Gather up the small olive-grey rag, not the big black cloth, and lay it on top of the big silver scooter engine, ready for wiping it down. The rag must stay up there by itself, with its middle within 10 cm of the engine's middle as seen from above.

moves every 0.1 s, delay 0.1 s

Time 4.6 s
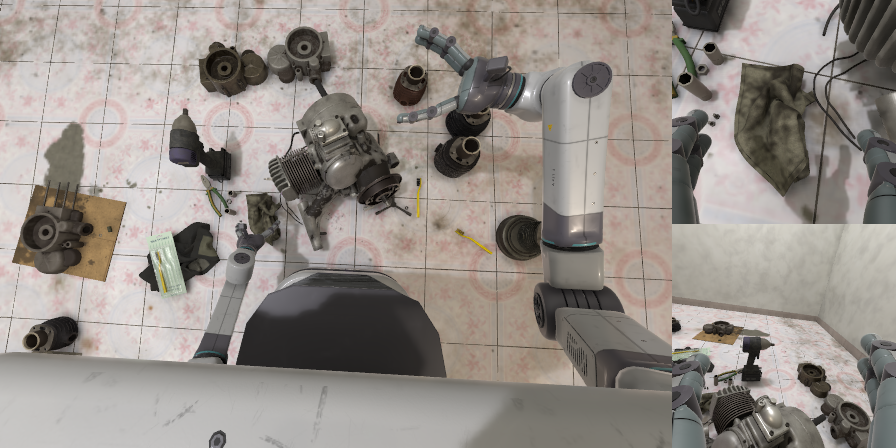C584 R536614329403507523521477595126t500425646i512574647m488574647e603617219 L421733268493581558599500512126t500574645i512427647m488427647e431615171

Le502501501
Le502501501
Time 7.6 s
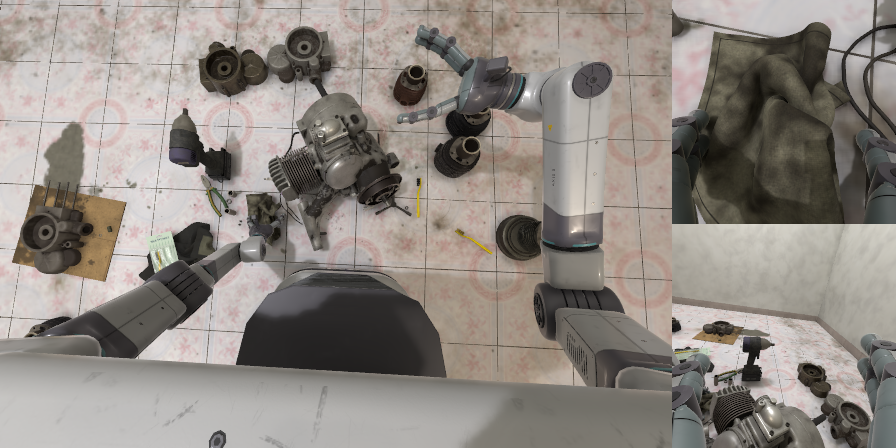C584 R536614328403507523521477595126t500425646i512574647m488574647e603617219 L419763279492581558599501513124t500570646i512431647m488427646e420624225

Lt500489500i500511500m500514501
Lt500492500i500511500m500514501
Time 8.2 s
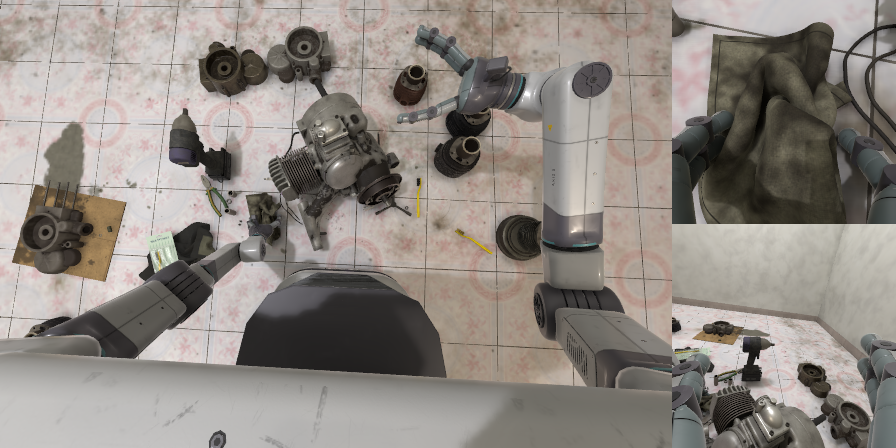C584 R536614328403507523521477595126t500425646i512574647m488574647e603617219 L418763279492581558599501513090t500555646i512452647m488444646e420624225

Lt500493500i500504500m500513501
Lt500492500i500503500m500506501
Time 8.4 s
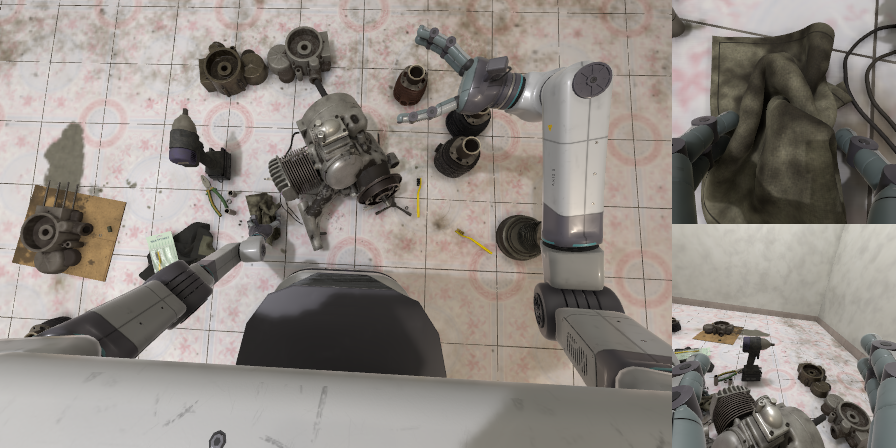C584 R536614328403507523521477595126t500425646i512574647m488574647e603617219 L418763279491581558599501513084t500552646i512454647m488448646e419624225

Lt500493500m500506501
Lt500500499
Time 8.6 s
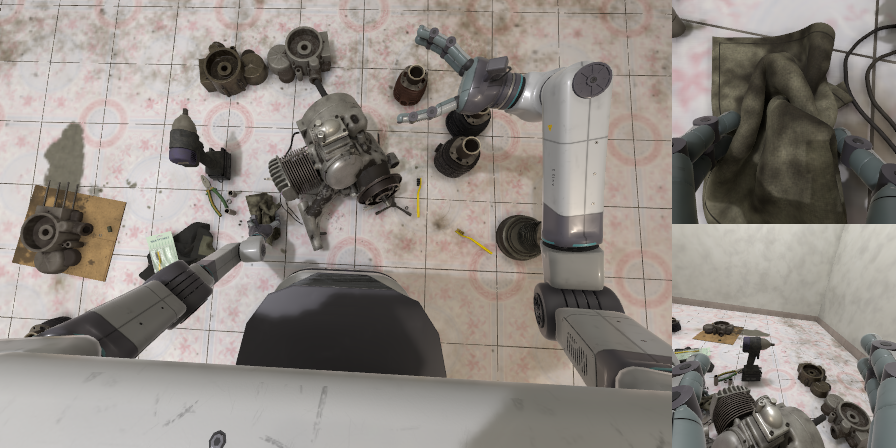C584 R536614329403507523521477595126t500425646i512574647m488574647e603617219 L418763279491581558599501513078t500547646i512456647m488448646e419624225

Lt500500499
Lt500499500
Lt500497500m500506500
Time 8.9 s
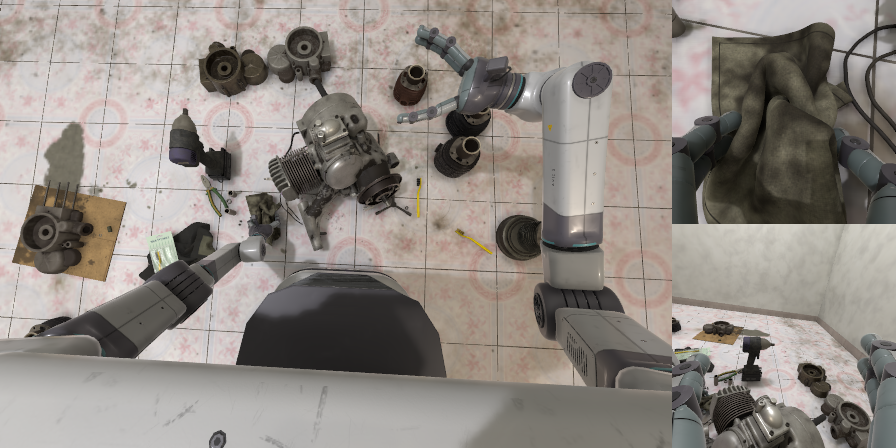C584 R536614329403507523521477595126t500425646i512574647m488574647e603617219 L418763279491581558599501513076t500545645i512456647m488448646e419624225

hold
hold
Lm500506501
hold
Lm500506501
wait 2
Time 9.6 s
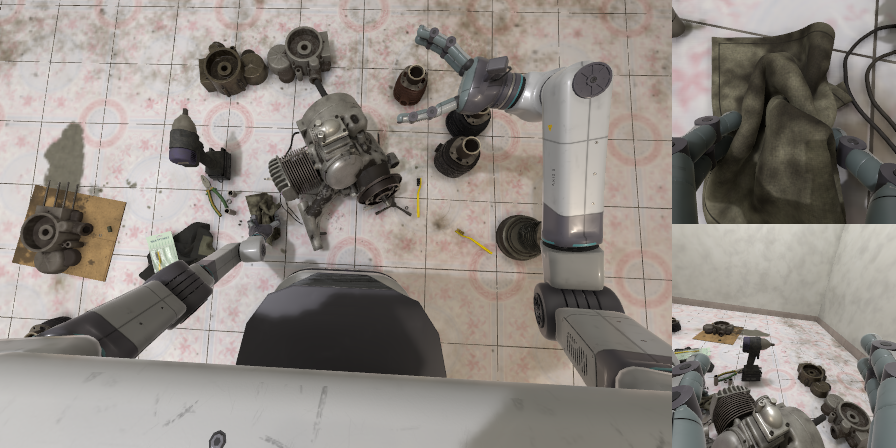C584 R536614328403507523521477595126t500425646i512574647m488574647e603617219 L418763279491581558599501513075t500545645i512456647m488449646e419624225

hold
Lt500495500i500504500m500505501
Lt500483498i500513498m500514500
Lt500473495i500521497m500523499
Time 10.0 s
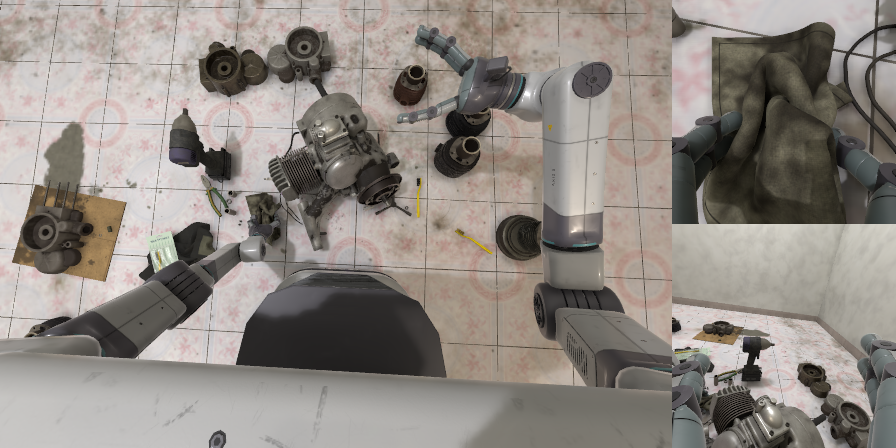C584 R536614328403507523521477595126t500425646i512574647m488574647e603617219 L418763279491581558599501513066t500539645i512461647m488450646e419624225

Lt500469491i500525495m500531497
Lt500473491i500523494m500531495
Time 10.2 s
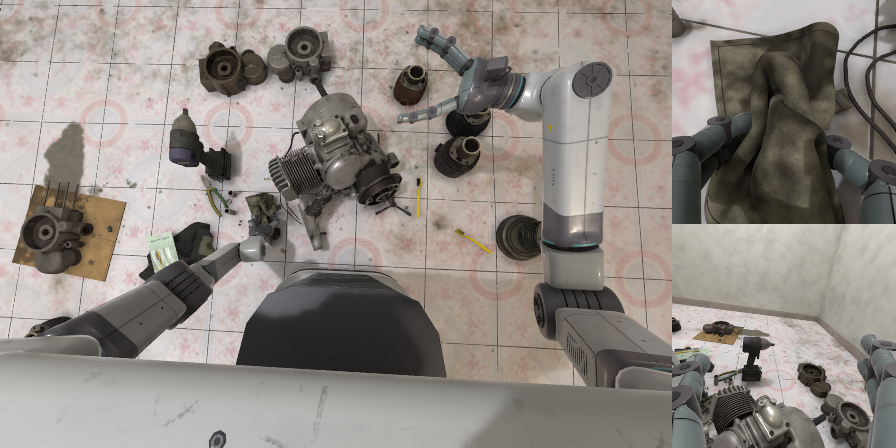C584 R536614329403507523521477595126t500425646i512574647m488574647e603617219 L418763279491581558599501513032t500519641i512475644m488465646e419624225

Lt500480492i500521494m500527494
Lt500484494i500519495m500520495
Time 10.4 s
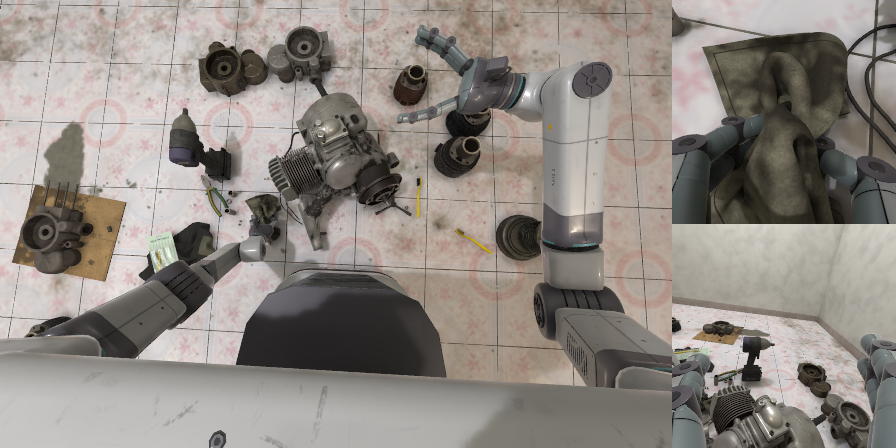C584 R536614328403507523521477595126t500425646i512574647m488574647e603617219 L419763279492581558599501513014t500511639i512481643m488479643e420624225

Lt500484494i500519495m500516496
Lt500483493i500519494
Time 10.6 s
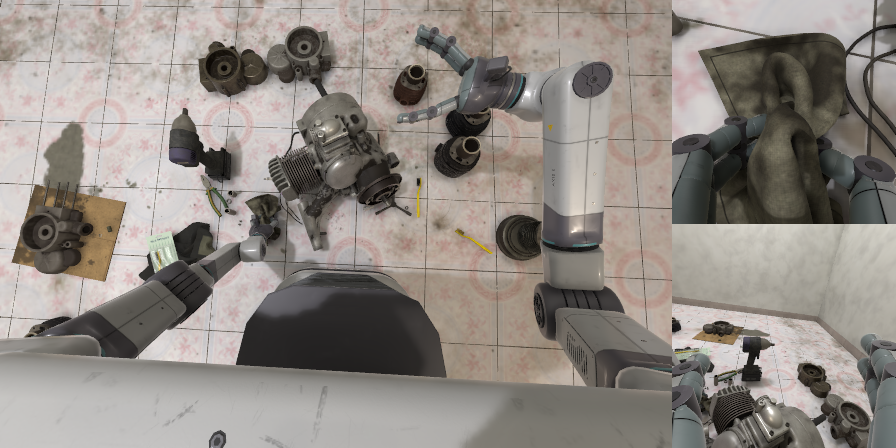C584 R536614328403507523521477595126t500425646i512574647m488574647e603617219 L419763279492581558599500513012t500511640i512483644m488482644e419624225

Lt500482492i500520493m500515495
Lt500481491i500521492m500516494
hold
Li500522492m500517494
Lt500481490
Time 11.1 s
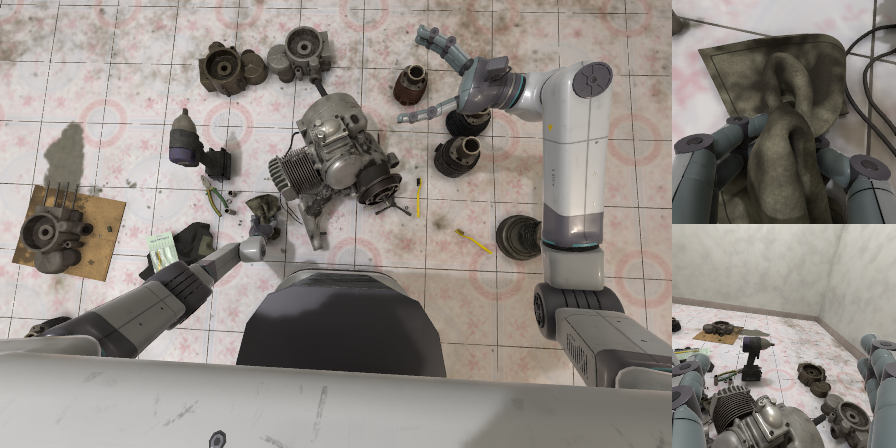C584 R536614328403507523521477595126t500425646i512574647m488574647e603617219 L419763279492581558599500513011t500511641i512483645m488482644e419624225

L501493499t500480490
L501483499i500522491
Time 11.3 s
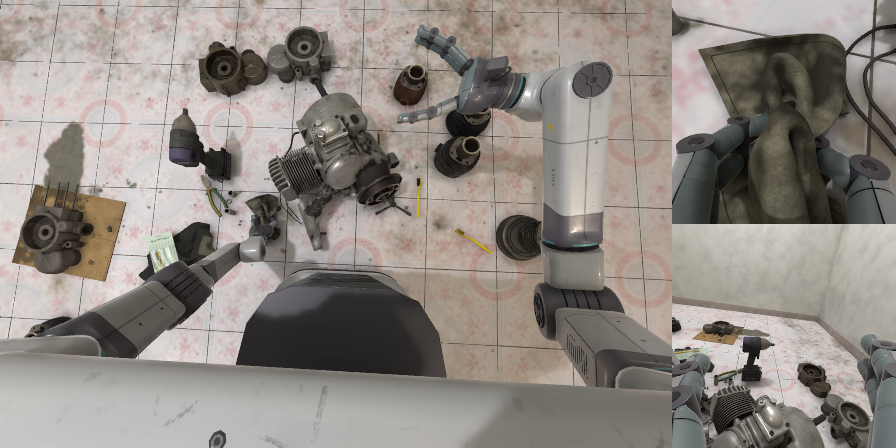C584 R536614328403507523521477595126t500425646i512574647m488574647e603617219 L419763279492581558599500513011t500511641i512483645m488482645e417624222

L501471499i500523491m500517493
L501461501t500479489m500518493
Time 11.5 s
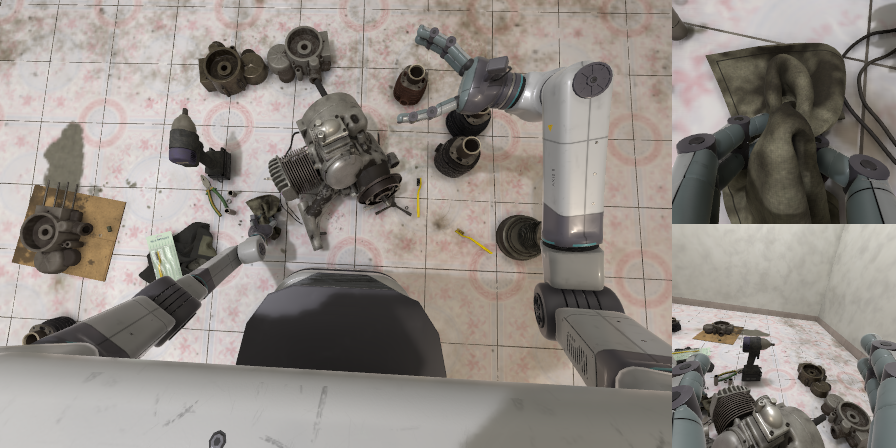C584 R536614328403507523521477595126t500425646i512574647m488574647e603617219 L420757278492581558599500513011t500511642i512483646m488482645e411623211

L499460501e502493441
L499466501501501500500
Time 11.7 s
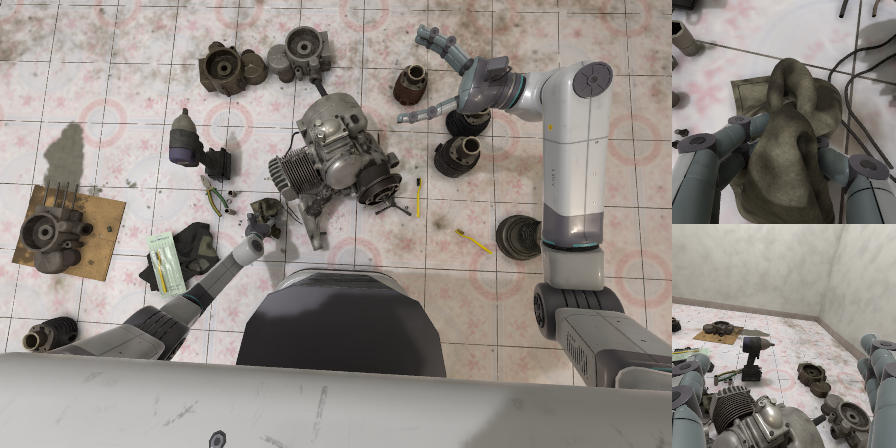C584 R536614328403507523521476595126t500425646i512574647m488574647e603617219 L419749279493581558599500513011t500511642i512484646m488483645e411621197

L500471501501502500500i500523490
L502472502502502500500
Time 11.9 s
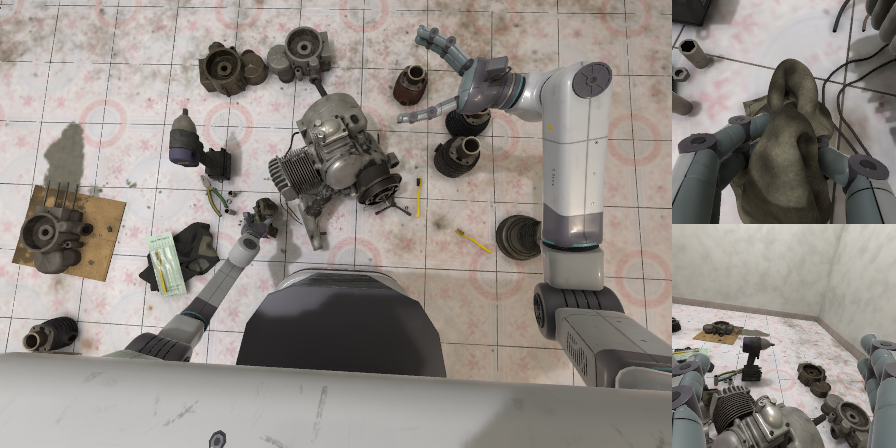C584 R536614329403507523521477595126t500425646i512574647m488574647e603617219 L419743279494581558599499512011t500511642i512484646m488483645e416620189

L501468502502502500500t500478488e562499470
L499463499501503501500e562495474
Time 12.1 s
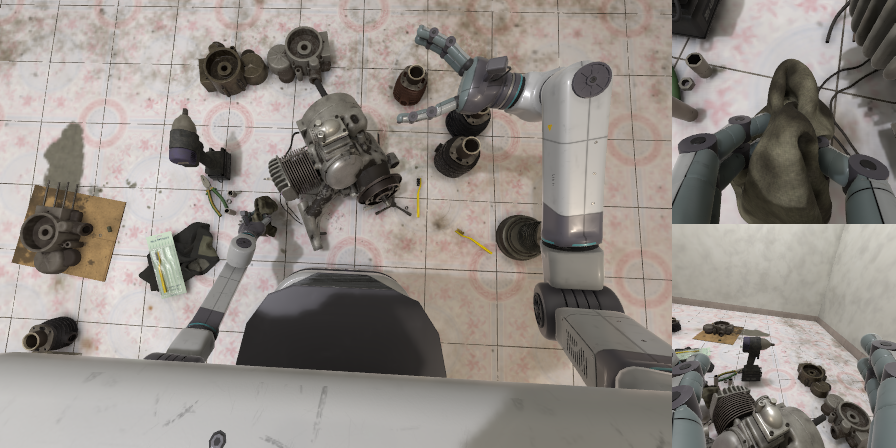C584 R536614329403507523521477595126t500425646i512574647m488574647e603617219 L420736280495580559599498510011t500511642i512484646m488483645e429620182

L496461495500503501500i500523490e541491477
L496455498501504501500m500518492e518488476
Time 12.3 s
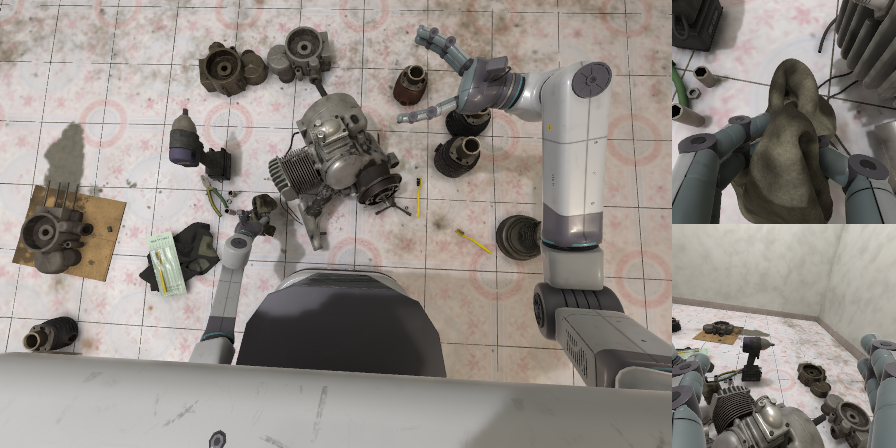C584 R536614329403507523521476595126t500425646i512574647m488574647e603617219 L419728279496581559600499508010t500511642i512484646m488483645e438618176

L498451499501504500500e506487475
L499446501501504500500e499485475
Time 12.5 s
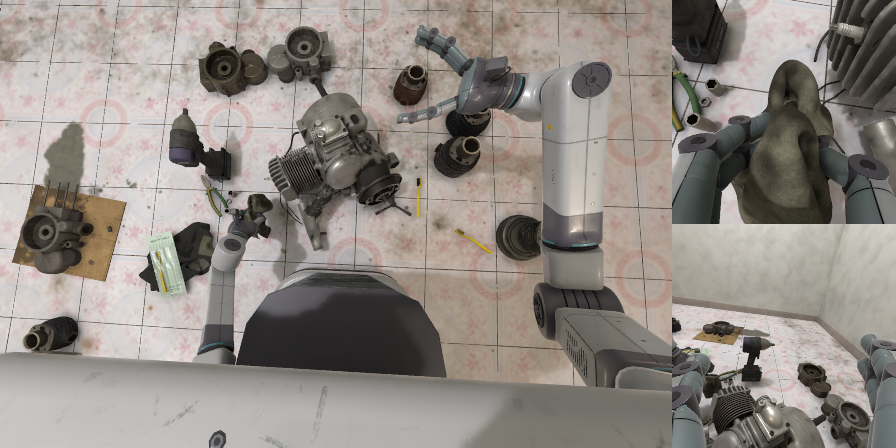C584 R536614328403507523521477595126t500425646i512574647m488574647e603617219 L419717279497580560600500505010t500511642i512484646m488483645e441614170

L500446501502505500500e499485478
L500446501502505500500
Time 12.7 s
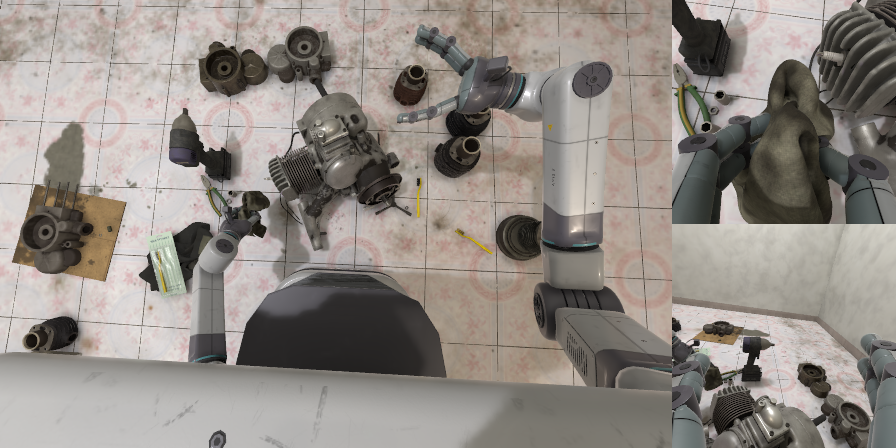C584 R536614329403507523521476595126t500425646i512574647m488574647e603617219 L419705279499580560600500502010t500511642i512484646m488483645e441611165

L500446500501505500500
L499446500501505500500
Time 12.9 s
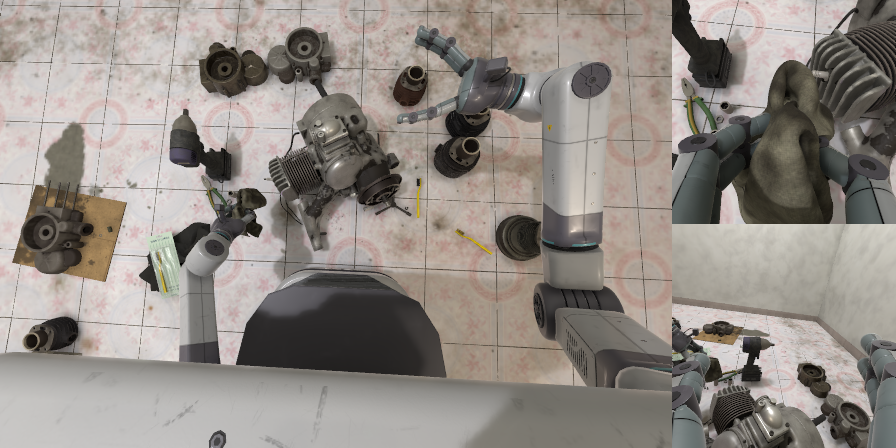C584 R536615329403507523521477595126t500425646i512574647m488574647e603617219 L419694279501579561600500499010t500511642i512484646m488484645e442608161

L500445501501505499500e498489486
L503446503502505499500m500517493e499492490
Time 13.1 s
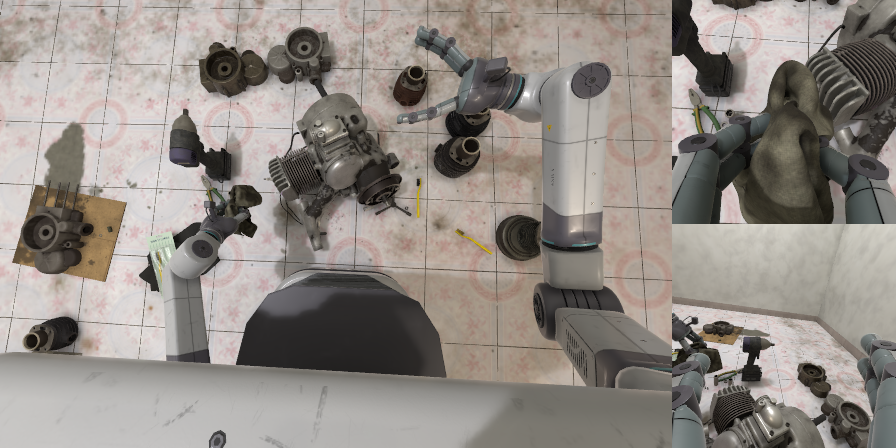C584 R536615329403507523521477595126t500425646i512574647m488574647e603617219 L419682279503579561600499495010t500511642i512484646m488484645e441605157

L506446505502506500500e499494493
L512450509501506500500e501499499
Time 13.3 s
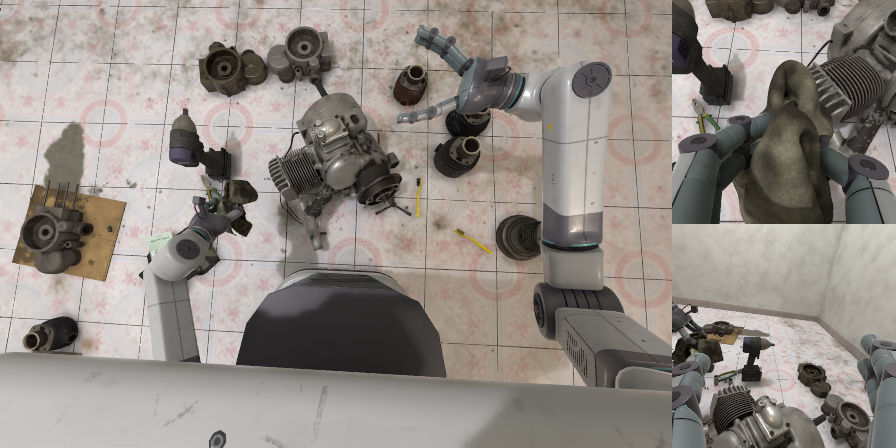C584 R536614328403507523521477595126t500425646i512574647m488574647e603617219 L420670280506578562600499491010t500511642i512484646m488484645e441603155

L518452515501505500500i500523490m500517493
L526460521501505500500e490510510
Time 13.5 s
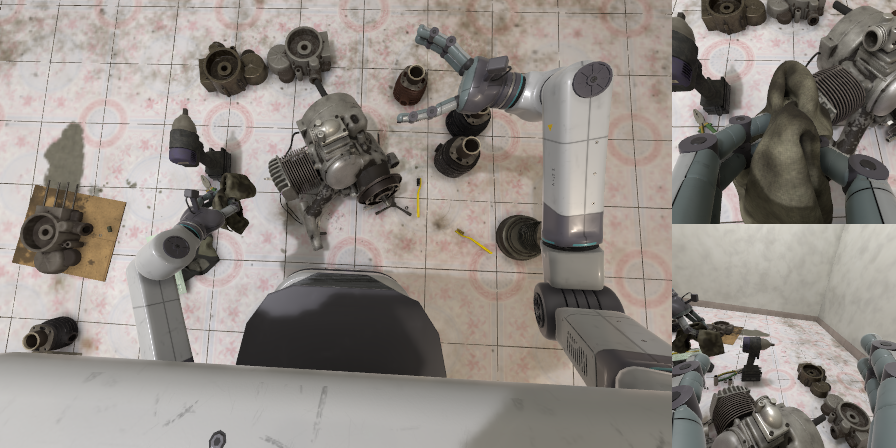C584 R536614329403507523521476595126t500425646i512574647m488574647e603617219 L424660283508578562599499488010t500511642i512484646m488484645e442603156

L532468525501505500500e488515516
L536478528501505500500
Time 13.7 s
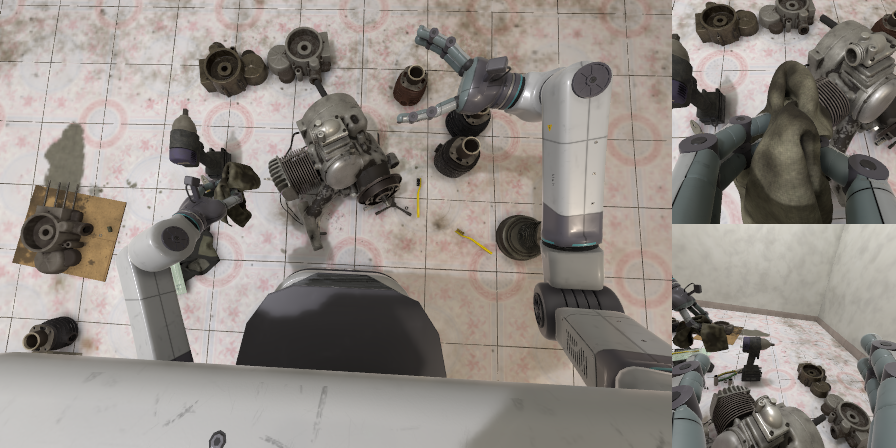C584 R536615329403507523521477595126t500425646i512574647m488574647e603617219 L431654289510577562599499485010t500511642i512484646m488484645e440606159

L540485531501506499500e493523530
L542491532501506500500e492523533
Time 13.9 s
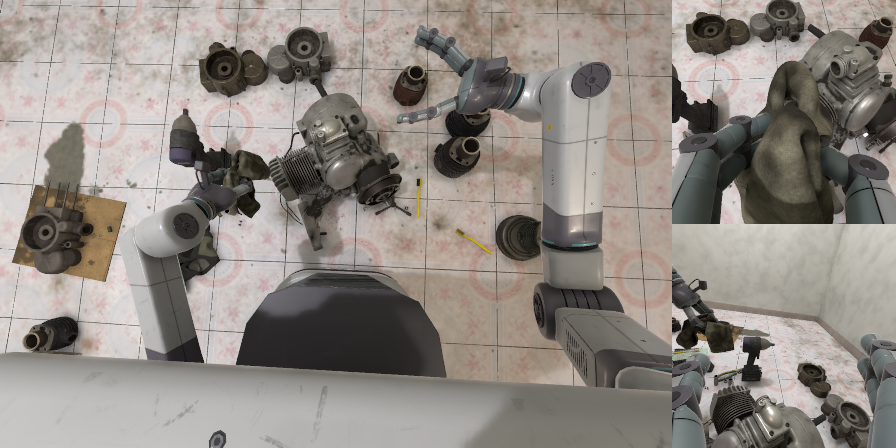C584 R536615329403507523521477595126t500425646i512574647m488574647e603617219 L440650296513577563598499481010t500512643i512484646m488484645e439611164

L541495531501505500500e503521534
L530497523501504500500e508515527
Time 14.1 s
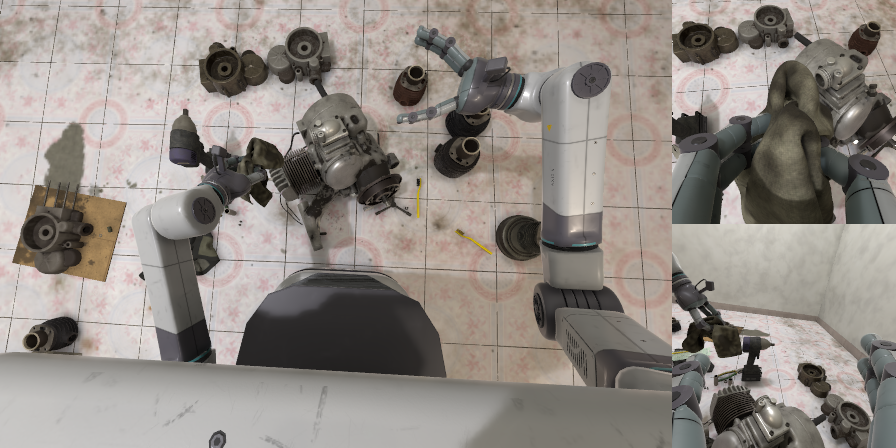C584 R536615329403507523521477595126t500425646i512574647m488574647e603617219 L449650303515577563598499478010t500512643i512484646m488485644e440615172

L515498511501503500500e504508515
L509498506t500477487e496506510
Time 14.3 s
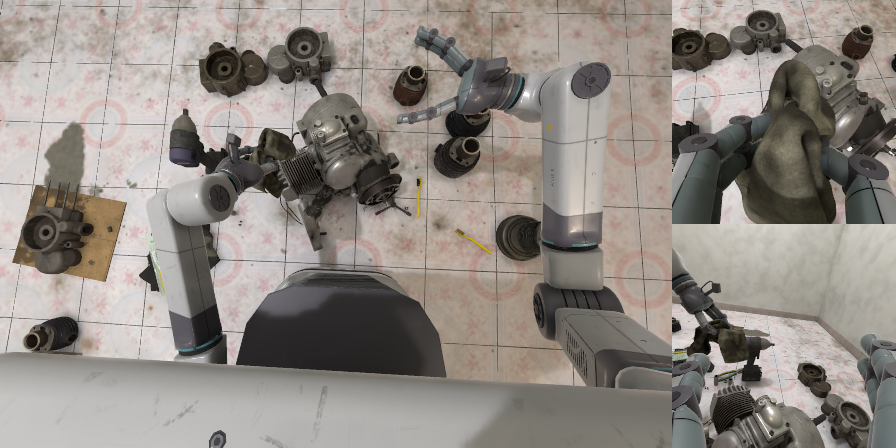C584 R536615329403507523521477595126t500425646i512574647m488574647e603617219 L453649305516576563597500476010t500512643i512484646m488485644e441617174

L509496508501502499500e461508515
L509496507e422506523
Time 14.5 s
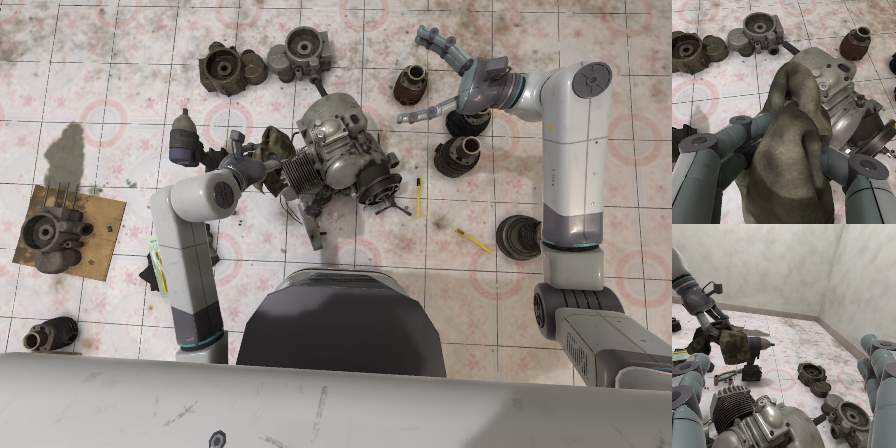C584 R536614328403507523521477595126t500425646i512574647m488574647e603617219 L455649307517576563597499475010t500512643i512485646m488485644e435618177

L507500504e405498532
L508500504500502500500e415491540
